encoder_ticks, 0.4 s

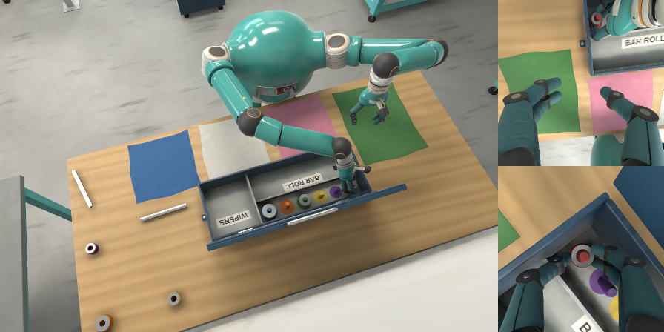R joints 133 16 -89 62 -83 59 -80, 571 227 41, 25 36 -90, 90 -42 8, 27, tips 0 -22 145, 12 22 146, -12 23 146. L joints 123 95 -51 125 -65 106 -25, 400 268 214, 19 1 -98, 0 -100 -1, 58, tips 0 38 145, 12 -37 147, -12 -37 147. Torso joints 343. Base. Camera 931 -187 1180, -39 3 -92, 12 99 -2
3557,2226,1040,2751,1109,2714,1133,27,0,-22,145,12,22,146,-12,23,146,3451,3124,1471,3465,1308,3260,1760,58,0,38,145,12,-37,147,-12,-37,147,343,0,0,2048

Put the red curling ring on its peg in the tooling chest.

3558,2226,1040,2752,1109,2714,1134,32,0,-25,145,12,26,147,-12,26,147,3451,3124,1471,3465,1308,3259,1760,57,0,38,145,12,-37,146,-12,-36,147,343,0,0,2048
